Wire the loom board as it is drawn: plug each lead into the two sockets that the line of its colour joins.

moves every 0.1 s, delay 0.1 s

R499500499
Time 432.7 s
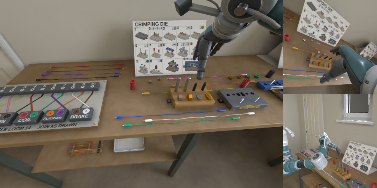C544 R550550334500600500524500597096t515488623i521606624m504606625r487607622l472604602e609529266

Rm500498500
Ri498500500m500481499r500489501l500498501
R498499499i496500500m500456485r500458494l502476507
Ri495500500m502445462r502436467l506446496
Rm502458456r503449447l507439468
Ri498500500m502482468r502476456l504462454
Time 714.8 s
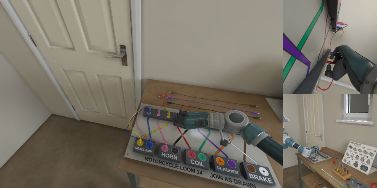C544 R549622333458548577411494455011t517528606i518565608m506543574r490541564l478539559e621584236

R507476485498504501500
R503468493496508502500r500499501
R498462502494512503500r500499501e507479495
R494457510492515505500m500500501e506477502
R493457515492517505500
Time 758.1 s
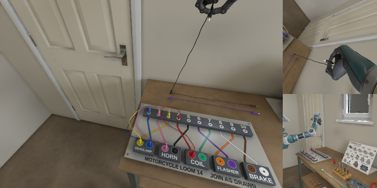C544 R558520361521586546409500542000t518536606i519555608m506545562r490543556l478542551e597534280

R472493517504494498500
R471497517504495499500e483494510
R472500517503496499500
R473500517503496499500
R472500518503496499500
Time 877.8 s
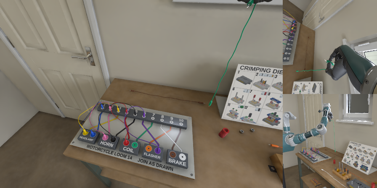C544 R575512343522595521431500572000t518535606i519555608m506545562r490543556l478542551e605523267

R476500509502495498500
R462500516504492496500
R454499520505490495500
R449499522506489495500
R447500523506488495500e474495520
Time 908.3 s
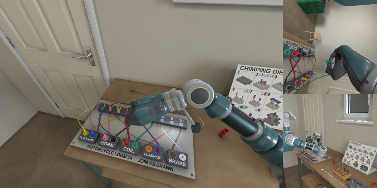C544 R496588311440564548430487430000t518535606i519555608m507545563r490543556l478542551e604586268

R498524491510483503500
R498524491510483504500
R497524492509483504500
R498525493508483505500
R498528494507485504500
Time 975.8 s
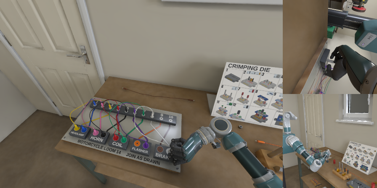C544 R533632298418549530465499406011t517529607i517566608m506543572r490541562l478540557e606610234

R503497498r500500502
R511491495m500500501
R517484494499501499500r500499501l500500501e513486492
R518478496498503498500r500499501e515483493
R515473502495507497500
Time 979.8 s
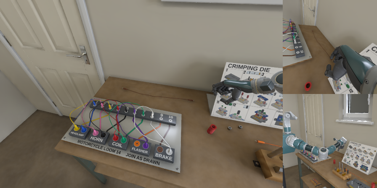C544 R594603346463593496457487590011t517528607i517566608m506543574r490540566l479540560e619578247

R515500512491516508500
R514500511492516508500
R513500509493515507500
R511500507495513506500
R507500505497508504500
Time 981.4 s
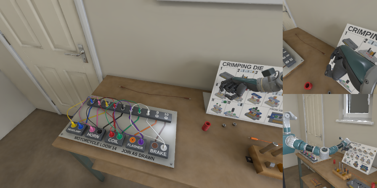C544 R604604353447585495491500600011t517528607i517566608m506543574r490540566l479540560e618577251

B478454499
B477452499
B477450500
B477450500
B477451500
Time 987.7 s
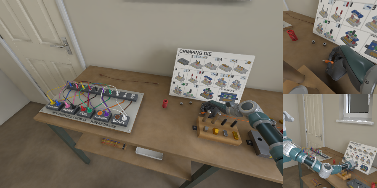C544 R595646355447585497494500600000t518536605i522555608m506543569r490540561l479540556e610594252

R498490498
R498484499t502507497i499492495m500500497r500501497l500500498
R499482499t502504498i498495496m500500497l500500498
R499482499
R499486499i499495497m500501498r499501499l500501498
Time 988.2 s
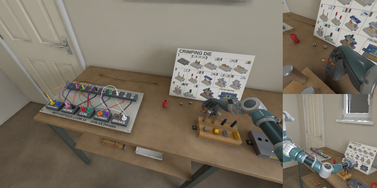C544 R594640355447585497494500600000t519535606i520555608m506543564r491541557l479541553e611593251

Ri500496498r499501499
hold
hold
Rm500501500r500502499
R498497499
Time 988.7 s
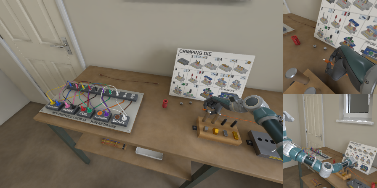C544 R594637355447585497494500600000t519534606i519555608m506544563r490542556l478542551e612591251

R498488500500498498500
R498476500501495495500
R497462500501492492500
R497452500501490489500e507474509
R497444500502489488500
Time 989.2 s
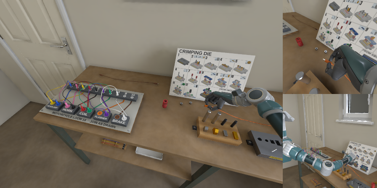C544 R594627355454589494486500599001t519534606i519555608m506545563r490543556l478542551e613588252

R497442500503488488500t501507497i501495498
R498441499503488488500t501506497i501496498
R499442498504488488500
R501442496504488488500
R504443495504488488500
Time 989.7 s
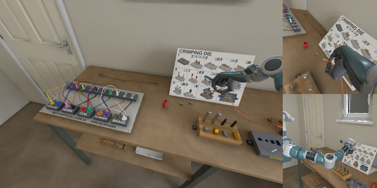C544 R595598355476597492466499594000t519535606i519555608m506545563r490543556l478542551e616573258

R506442494505488489500e500469509
R507443493506488489500
R508444492506488489500
R508444492506488489500
R508444492507488490500
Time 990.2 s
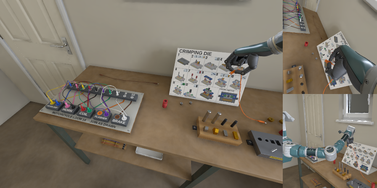C544 R600569353496600498446500584000t519535606i519555608m506545563r490543556l478542551e616559262

R508444491508488490500
R508444491508488490500
R508444491508488490500
R508444492508488490500e491466503
R509445491509488491500
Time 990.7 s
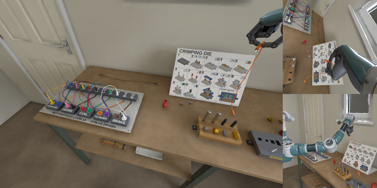C544 R606540349512598513429500571000t519535606i519555608m506545563r490543556l478542551e613544265

R509444491510488492500
R509445491510489492500
R509445491510489492500
R508446490510489492500
R504452487510489493500
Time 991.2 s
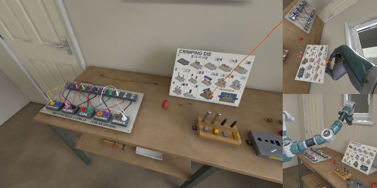C544 R612512346521592533416499554000t519535606i519555608m506545563r490543556l478542551e606526267

R498460483509490494500
R491473478506494496500
R484485474
R482494475e515512489
R483499480t501507497i501495497e513510489
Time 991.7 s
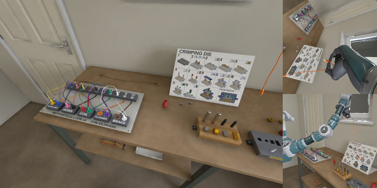C544 R609497337523586545410500545000t519535606i519555608m506545563r490543556l478542551e604517264

R488500488t501508496i501493496
Rt500505497i500496497
R497500499500499501500
Ri501496498
hold
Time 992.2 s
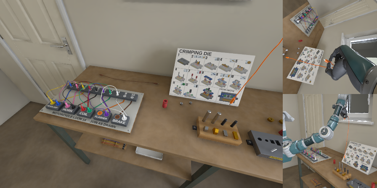C544 R606497334522587545410500544000t519535606i519555608m506545563r490543556l478542551e608519261

hold
B503505500
B510514500
B518527499
B526538499
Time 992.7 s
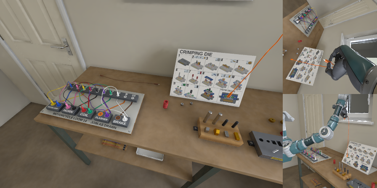C544 R606497334521587545410499544000t519535606i519555608m506545563r490543556l478542551e607519261

B532547499
R497499500 B535552499
B536554499
B535553499
B532548499
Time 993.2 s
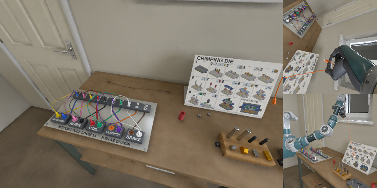C544 R606497334522587545410500544000t519535606i519555608m506545563r490543556l478542551e610519258

B527541499
B521531499
B513519499
hold
hold
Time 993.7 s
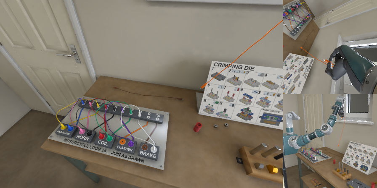C544 R607496333522587545410500544000t519535606i519555608m506545563r490543556l478542551e609519259

hold
hold
hold
hold
hold
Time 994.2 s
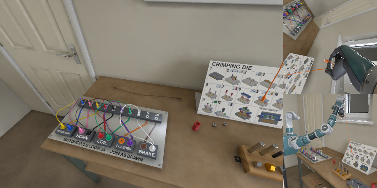C544 R606497334522587545410500544000t519535606i519555608m506545563r490543556l478542551e608519261

hold
hold
hold
hold
hold
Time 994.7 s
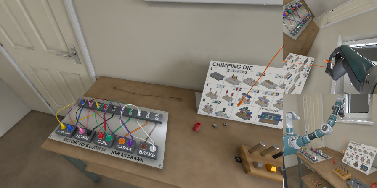C544 R606496333522587545410500544000t519535606i519555608m506545563r490543556l478542551e608519261

R487500504501499500500
R474500509501498499500
R460500515501497499500
R450499518502497499500
R445499520503496499500
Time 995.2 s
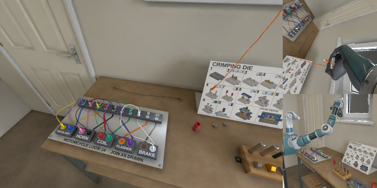C544 R595497338521586547409500541000t519535606i519555608m506545563r490543556l478542551e606520264

R444499520503496499500
R444500521503496499500e482498519
R444500521503496499500e481496517
R444499521503496499500
R444499521503496499500t501505498i501495497
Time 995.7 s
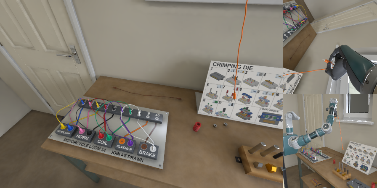C544 R567497350520583552406500535000t519535606i519555608m506545563r490543556l478542551e597519273

R443500521503496499500
R444502522503496499500
R445506522503496499500
R446510522503496500500
R448516522503496500500e476505515
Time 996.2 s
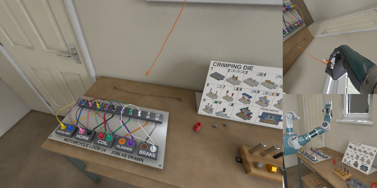C544 R539498362517580557404500529000t519535606i519555608m506545563r490543556l478542551e583517283

R450522522503496499500
R454529521503496499500t501506497
R456534521503495499500t501505498
R458537521503496500500
R458538520503496500500
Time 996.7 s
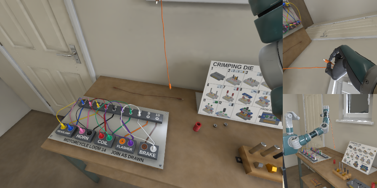C544 R516512374514577562402500521000t519535606i519555608m506545563r490543556l478542551e572523291

R461540518504496500500
R468542514504496499500
R490545501e513530504
R514545488501498500500e535533496
R535537476t500506497
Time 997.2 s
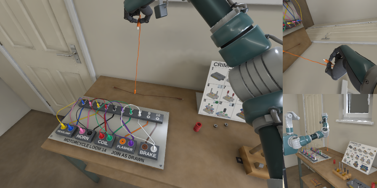C544 R503533379511574566401501516000t519535607i519555608m506545563r490543556l478542551e568536296

R544527470t501507496i501494497
R547518467t501508495i501493496
R547514467t501510495i501492495
R546513467t501511494i501491494
R546516468t501512493i501490494
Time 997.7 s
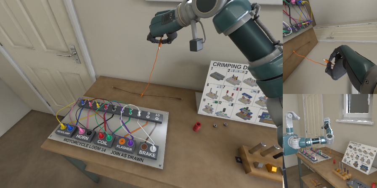C544 R525546365510574567401500515000t519535606i519555608m506545563r490543556l478542551e592550287

R545522469501497499500e541521461
R544527470503494499500e539525457
R542532471504492499500e537528451
R540535472504492499500e532530449
R538535474504492500500
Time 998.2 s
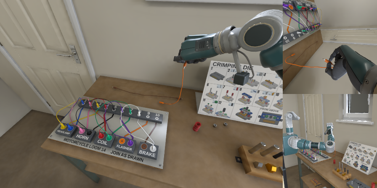C544 R548559350505570571400500506000t519535607i519555608m506545563r490543556l478542551e613563266

R537539475504492500500t501510494i502491495
R533543478505492500500t501509495i502493496
R528548481505492499500t500505497i500496498m500500499
R520553486505492500500
R511555491505491500500
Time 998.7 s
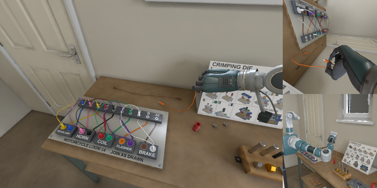C544 R564581339494564576400500492000t519535606i519555608m506545562r490543556l478542551e623575240

R493552496505490500500e498519484
R474544500505490500500
R456530504505491500500
R446517507505491501500
R442510509505492501500t501506497m500500501
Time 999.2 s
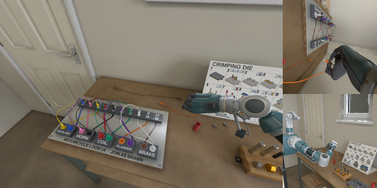C544 R554602338480557580403500475000t519535606i519555608m506545562r490543556l478542551e621585235

R442509509504492501500e481519531
R442509508504492501500t501505497e479517531
R443509508504492502500t501506497e476518530
R443511509505492502500e472519530
R447515508504492502500t500505497
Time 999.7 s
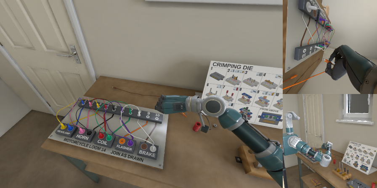C544 R524607343467550580408500462000t519535606i519555608m506545563r490543556l478542551e610595251

R464523505503495501500
R483529502
R496526499t501506497i501495497
R499517499i501496498
R499510499
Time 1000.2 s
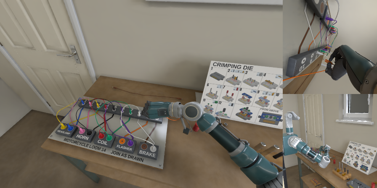C544 R512619345461547579410500456000t519535606i519555608m506545563r490543556l478542551e601604256

R499507500t500505497
R499504500
hold
hold
hold
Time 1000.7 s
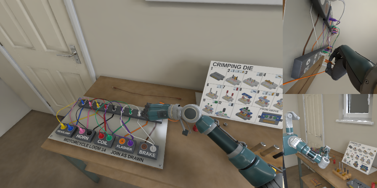C544 R512621345461547579410500456000t519535606i519555608m506545563r490543556l478542551e600605255

hold
hold
hold
hold
hold
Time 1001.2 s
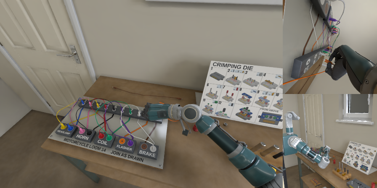C544 R512621345461547579410500456000t519535606i519555608m506545563r490543556l478542551e600605255

hold
hold
hold
hold
hold
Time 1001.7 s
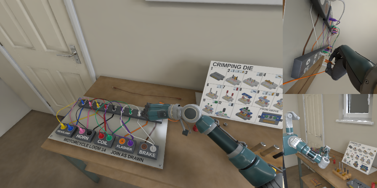C544 R512621345461547579410500456000t519535606i519555608m506545563r490543556l478542551e600605255

hold
hold
hold
hold
hold
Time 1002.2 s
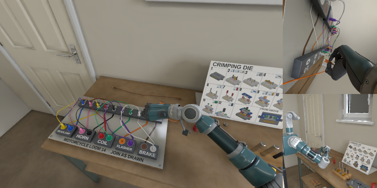C544 R512621345461547579410500456000t519535606i519555608m506545563r490543556l478542551e600605255

hold
hold
hold
hold
hold
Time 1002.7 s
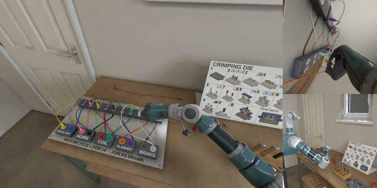C544 R512621345461547579410500456000t519535606i519555608m506545563r490543556l478542551e600605255

hold
hold
hold
hold
Ri501495497
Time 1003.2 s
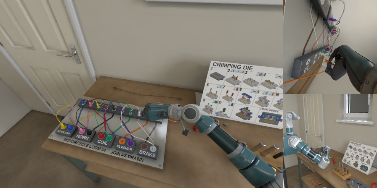C544 R512621345461547579410500456000t519535606i519555608m506545563r490543556l478542551e600605255

hold
hold
hold
hold
hold
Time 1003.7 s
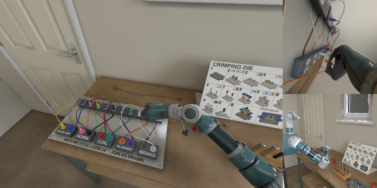C544 R512621345461547579410500456000t519535606i519555608m506545563r490543556l478542551e600605255

hold
hold
hold
hold
hold
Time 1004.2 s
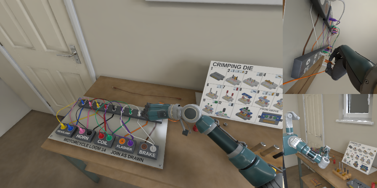C544 R512621345461547579410500456000t519535606i519555608m506545563r490543556l478542551e600605255

hold
R499501499
R499506500499500500500
R498512500499500501500
R498514500499500502500
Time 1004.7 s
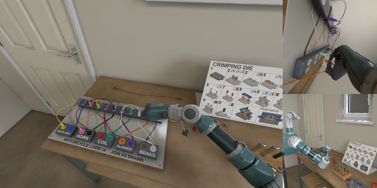C544 R512623345461547579410499456000t519535606i519555608m506545563r490543556l478542551e600606255

R498513500499500502500
R499509500
R498506499
R499504499
R499504498
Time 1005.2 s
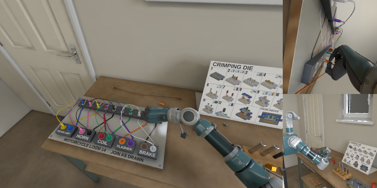C544 R512628345460547579410497456000t519535606i519555608m506545563r490543556l478542551e598609254

R499502497
R499501496
R499501495t501505498
R499501494
Ri501494497
